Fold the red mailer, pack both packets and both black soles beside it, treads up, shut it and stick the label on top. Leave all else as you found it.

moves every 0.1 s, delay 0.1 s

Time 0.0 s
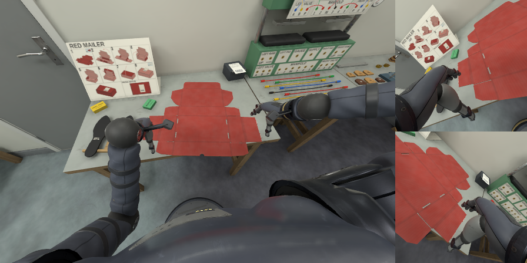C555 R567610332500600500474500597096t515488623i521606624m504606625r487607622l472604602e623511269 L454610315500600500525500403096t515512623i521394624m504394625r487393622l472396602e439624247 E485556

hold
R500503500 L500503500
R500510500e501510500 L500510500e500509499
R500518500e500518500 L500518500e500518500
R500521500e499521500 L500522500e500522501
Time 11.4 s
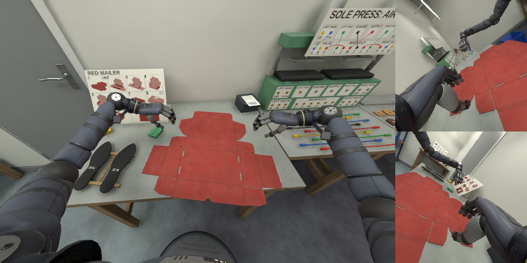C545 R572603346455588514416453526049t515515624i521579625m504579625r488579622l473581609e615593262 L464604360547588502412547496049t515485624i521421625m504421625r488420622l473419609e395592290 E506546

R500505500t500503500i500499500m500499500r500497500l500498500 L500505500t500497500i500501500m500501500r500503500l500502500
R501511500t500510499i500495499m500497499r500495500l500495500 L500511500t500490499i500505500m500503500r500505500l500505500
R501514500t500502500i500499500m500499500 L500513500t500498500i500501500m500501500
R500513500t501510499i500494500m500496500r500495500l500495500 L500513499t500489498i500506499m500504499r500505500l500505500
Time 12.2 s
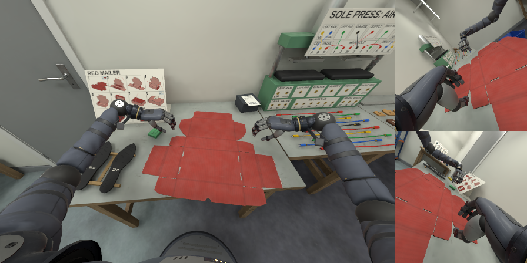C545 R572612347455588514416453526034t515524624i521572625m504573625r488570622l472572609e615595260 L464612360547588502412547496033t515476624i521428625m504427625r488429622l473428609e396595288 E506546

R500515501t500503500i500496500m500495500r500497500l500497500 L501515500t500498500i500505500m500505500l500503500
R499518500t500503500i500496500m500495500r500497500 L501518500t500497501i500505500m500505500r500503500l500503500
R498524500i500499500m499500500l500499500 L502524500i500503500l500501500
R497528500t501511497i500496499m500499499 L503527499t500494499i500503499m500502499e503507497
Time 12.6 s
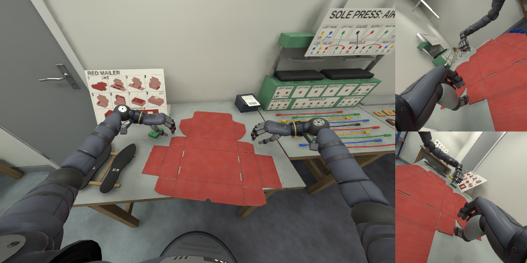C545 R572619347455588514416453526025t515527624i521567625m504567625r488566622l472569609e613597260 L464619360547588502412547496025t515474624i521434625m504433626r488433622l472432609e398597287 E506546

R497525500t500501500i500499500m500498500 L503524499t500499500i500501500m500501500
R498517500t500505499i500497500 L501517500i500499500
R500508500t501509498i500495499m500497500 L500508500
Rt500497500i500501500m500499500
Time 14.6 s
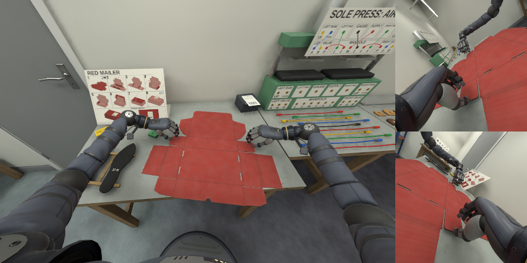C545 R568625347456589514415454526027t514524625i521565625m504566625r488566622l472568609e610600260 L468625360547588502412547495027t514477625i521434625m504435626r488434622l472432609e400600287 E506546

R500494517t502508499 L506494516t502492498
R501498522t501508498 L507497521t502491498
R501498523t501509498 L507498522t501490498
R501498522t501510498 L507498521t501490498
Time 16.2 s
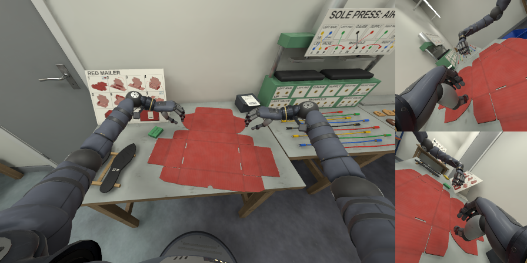C545 R567611362455588514416453526022t515528624i521565625m504566625r488566622l472568609e606591276 L474611373547588502412547496022t515472624i521434625m504435626r488434622l472432609e409591301 E506546

R520540498 L480541503
R509527499 L490527501
hold
R500500499
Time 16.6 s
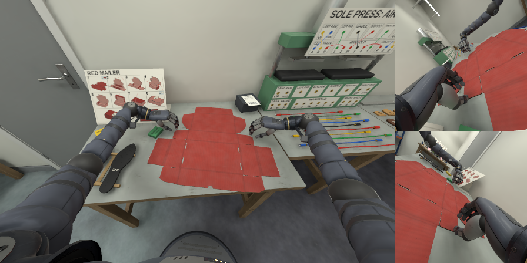C545 R574624361455588514416453526022t515528624i521565625m504566625r488566622l472568609e605593274 L467624374547588502412547496022t515472624i521434625m504435626r488434622l472432609e410594298 E506546

hold
R500501499 L500501500
R499506498 L502506497
R497511496 L505511495
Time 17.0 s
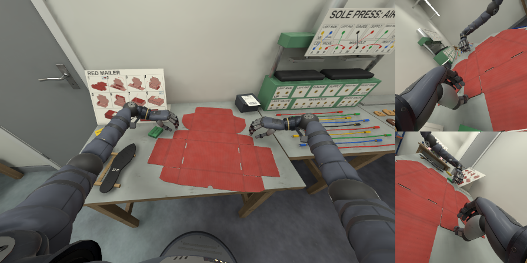C545 R574624360455588514416453526022t515528624i521565625m504566625r488566622l472568609e605594274 L467624374547588502412547495022t515472624i521434625m504435626r488434622l472432609e410594298 E506546

R497512496 L504511496
R498510499 L503510498
R497506500 L504506499
R494502501 L506502499
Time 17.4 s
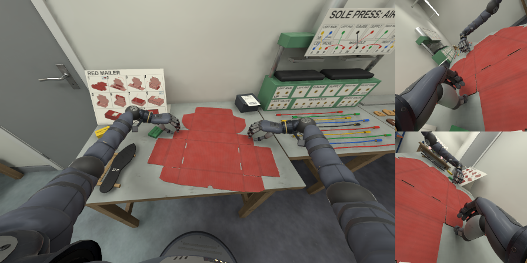C545 R573628360455588514416453526021t515529624i521565625m504566625r488566622l472568609e604596273 L468628373547588502412547495021t515471624i521434625m504435626r488434622l472432609e410596297 E506546

R492501501 L508502499
R492501501t500498501 L508502500t500502501
R494501500 L506501500
R496502501 Lt501499500
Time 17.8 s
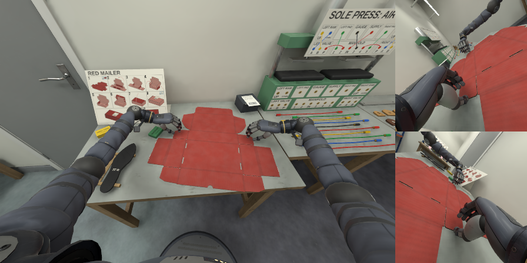C545 R571627360456589514415453526025t514525625i521565625m504566625r488566622l472568609e604596274 L471627373547588503412547495025t514474625i521434625m504435626r488434622l472432609e411596298 E506546

R497501501t502503500 L503502500
R497500501t502504499 L503501500t502497499
R498499500t502505499 L502499500t502496499
R498497500t502507499 L502496500t502495499
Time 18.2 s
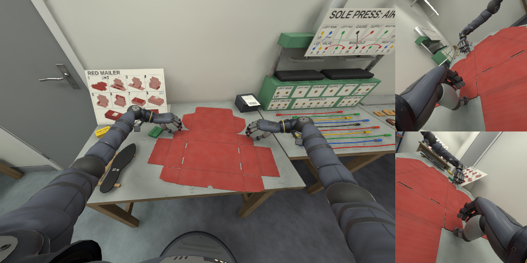C545 R571627360456589514415454526027t514524625i521565625m504566625r488566622l472568609e604596273 L471627372547588502412547495026t514476625i521434625m504435626r488434622l472432609e411596297 E506546

R498491500 L502491499t502494499
R497485500t503508499 L503486499t502493499
R494480501t503509498 L506481499t502492499
R490478501t503510498e504494502 L510477499t502491499e496493503
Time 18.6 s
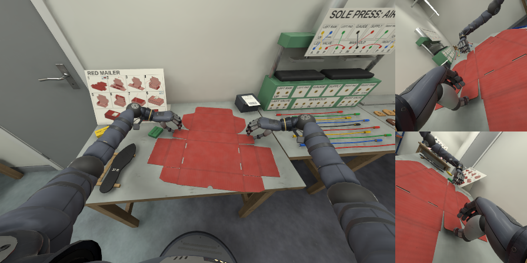C545 R571623360456589514415454526026t514524625i521565625m504566625r488566622l472568609e604596273 L471623372547588502412547495027t515476625i521434625m504435626r488434622l472432609e410596297 E506546

R485478501e503495502 L515476498t502490499
R480478502t502511498e500496503 L519478497t502488498
R476482502t503512498 L523482497t502488498
R476486503 L523487498t503488498
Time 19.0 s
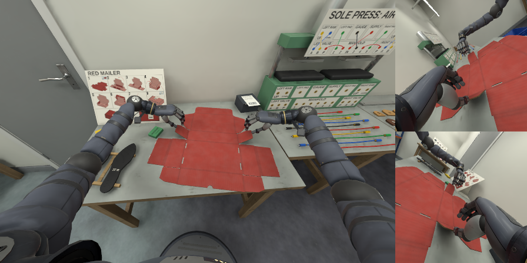C545 R565613361456589514415454526023t515528624i521565625m504566625r488566622l472568609e606593274 L477613372546589503412546495024t514474625i521434625m504435626r488434622l472432609e409593299 E506546

R490489502 L511489499
R508491500t502501500 L493491501t502497499
R525503497t499495501 L476503503t499504500
R532520495t498493501 L467520503t498507501
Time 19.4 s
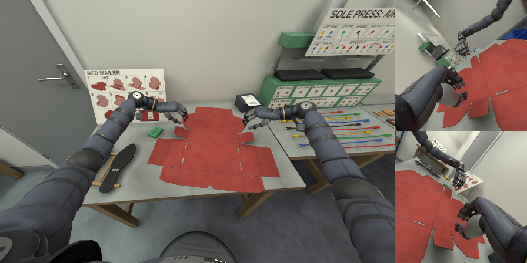C545 R564608361456588514415453526015t517536623i521565625m504566625r488566622l472568609e606592274 L478608371547588502412547496014t517464623i521434625m504435626r488434622l472432609e409591299 E506546

R529536496t498493501 L470536503t498507501
R520540499 L480541503
R510528499 L491528501
L497509500
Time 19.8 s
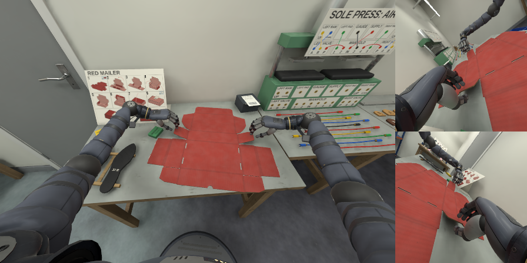C545 R575623359455588514416453526022t515528624i521565625m504566625r488566622l472568609e606594273 L467623372547588502412547495022t515471624i521434625m504435626r488434622l472432609e408594297 E506546

R500500499
hold
R498500501 L502500500
R490501501 L510501499
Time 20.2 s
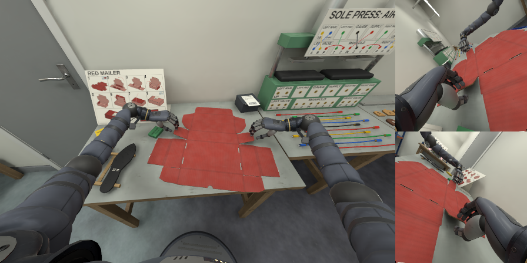C545 R575624359455588514416453526022t515528624i521565625m504566625r488566622l472568609e606594273 L467624373547588502412547495022t515471624i521434625m504435626r488434622l472432609e409595297 E506546

R480499501 L520500497
R473491502 L526491496
R471481503 L529481496e503498503
R469478503 L531477496e503496505
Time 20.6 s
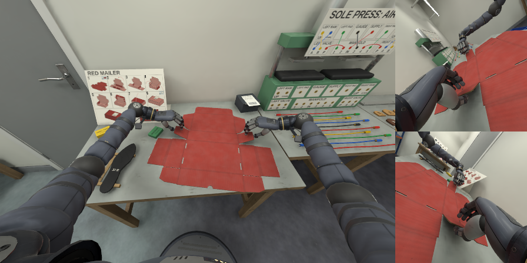C545 R566621360455588514416453526023t515528624i521565625m504566625r488566622l472568609e604596273 L476621371547588502412547496022t515472624i521434625m504435626r488434622l472432609e410596297 E506546

R467480503e496498506 L533480496
R464487504t500501500e493500507 L536487496
R463496504e489503507 L538496496t500499501
R463507504 L537507495
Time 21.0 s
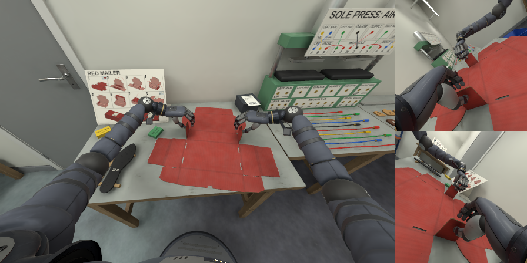C545 R551614362455588514415453526024t515526625i521565625m504566625r488566622l472568609e602595275 L490614370547588502412547496024t515473624i521434625m504435626r488434622l472432609e414594300 E506546

R466515504t501503500 L534515496
R471524503 L528525497
R478529502 L522529497t501498499
R487522501t500502500 L512522498t501498499
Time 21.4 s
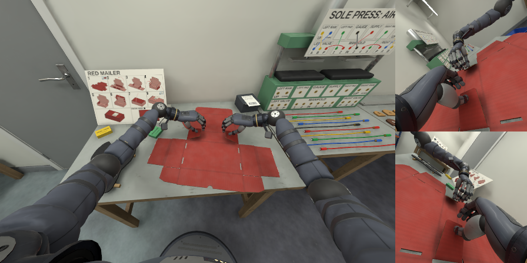C545 R538622364455588514416453526022t515528625i521565625m504566625r488566622l472568609e595599277 L504622368547588502412547496023t515472625i521434625m504435626r488434622l472432609e422598301 E506546

R497508500
R508491499t500499500 L492492501
R518478498 L483478502t500502500
R527472498t500498500 L472472504t500502500
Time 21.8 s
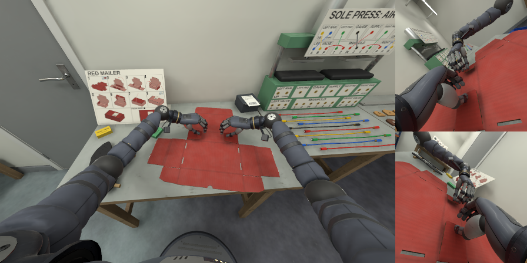C545 R538623363455588514416453526020t515530624i521565625m504566625r488566622l472568609e593601277 L504623368547588502412547495020t515470624i521434625m504435626r488434622l472432609e424599300 E506546

R532477496t500498500 L467477503t500502500
R536487495 L464487504
R537494496 L464493504
R526488497 L474487502e484491499
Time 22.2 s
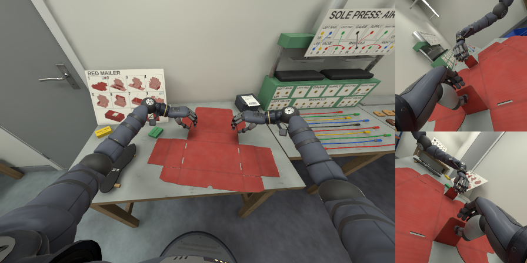C545 R552615362455588514416453526022t515528624i521565625m504566625r488566622l472568609e600597276 L490615370547588503412547496022t515472624i521434625m504435626r488434622l472432609e416596300 E506546

R514477494499499499500e513488498 L485477497500501502500
R515479481499498496500 L481480485500502504500
R523489468499497494500 L470489473500502506500
R528496460498497493500 L464496467500502508500
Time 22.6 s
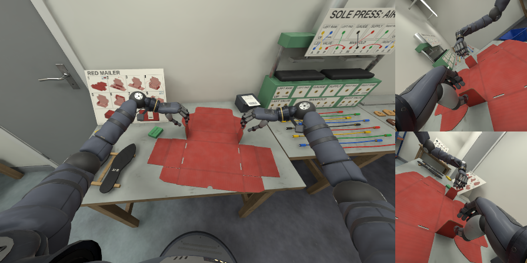C545 R561608356458590512414457525022t515528624i521565625m504566625r488566622l472568609e607593272 L480608366543590502410544497023t515472624i521434625m504435626r488434622l472432609e408592298 E506546

R529497459498497492500 L463498467500503508500
R529499459497497492500 L463499467499503508500
R529500460497497493500 L463500468499503508500
R530505462498497493500 L462504469499503508500
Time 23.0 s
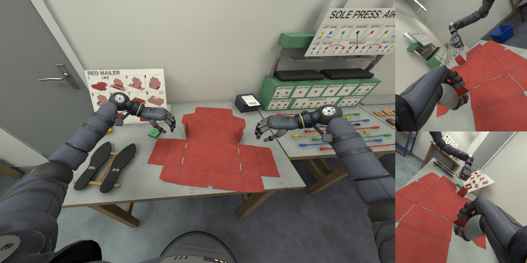C545 R573607338469595508408468523022t515528624i521565625m504566625r488566622l472568609e618591259 L463607352532595501405532500023t515472624i521434625m504435626r488434622l472432609e393590289 E506546

R530511466498497493500 L462511473499503507500
R528524476e513494475 L468524483e481495478
R523535488499499498500 L475535494499501502500
R514539496 L486539500
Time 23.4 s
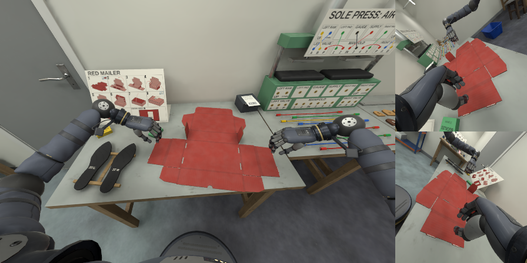C545 R586614326476597506405475520022t515528624i521565625m504566625r488566622l472568609e626587246 L448614343525597500403525503023t515472624i521434625m504435626r488434622l472432609e382587278 E506546

R505536500 L495536501
R499528500 L501528500
R497519500 L502519499
R496510500 L504509499
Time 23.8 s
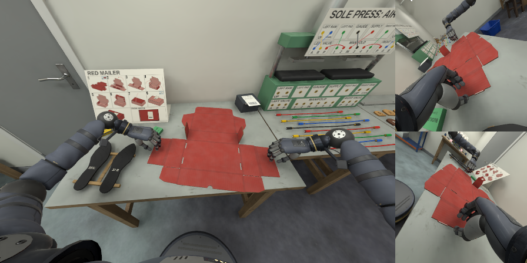C545 R588628325476597505405476520022t515528624i521565625m504566625r488566622l472568609e625591243 L446628343524597499403524503023t515472624i521434625m504435626r488434622l472432609e382591275 E506546

R494503501 L506503499
R492502501 L507502499
R493502501 L507502500t500500501
R495501501 L506502500
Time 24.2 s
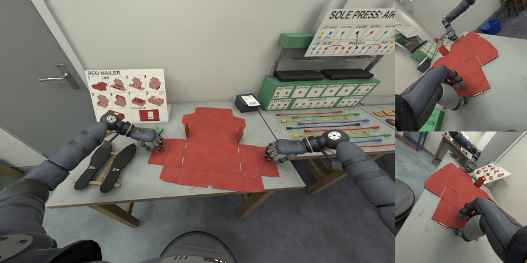C545 R586629325477597505405476520024t515526624i521565625m504566625r488566622l472568609e624592244 L448629343524597499403524503024t515474624i521434625m504435626r488434622l472432609e383592275 E506546

R497501501 L504501500t500497500
R498500501t501503500 L502501500t500496500
R498499501t501504500 L502500500t500495499
R498498501t501505500 L502498500t501494499
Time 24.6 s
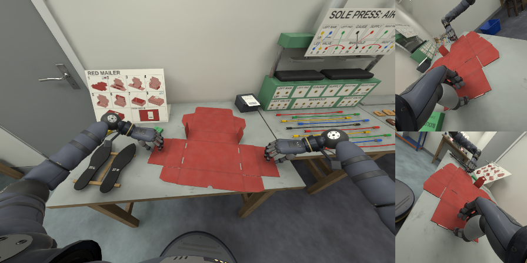C545 R585628325477597505405476520026t515525625i521565625m504566625r488566622l472568609e624592244 L449628342523597499403523503026t515476625i521434625m504435626r488434622l472432609e383592276 E506546

R499495501t501506499 L501496500t501493499
R498490500t501507499 L502490500t501492499
R497485500 L503485500t501491499
R494481500t501508498 L506481499t501491498
